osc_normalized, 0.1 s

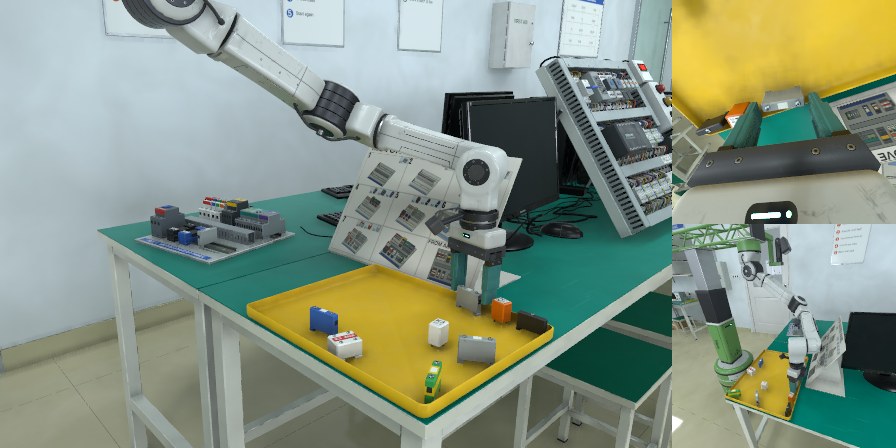R 722 -357 44, 0 -1 -100, 19 98 -1, 67. Base. Camera -68 -880 418, 63 73 -26, 75 -66 0

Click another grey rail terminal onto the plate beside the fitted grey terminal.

[0.000, -0.001, -0.010, 0.000, 0.000, 0.000, -0.42, 0.000, 0.000, 0.000]
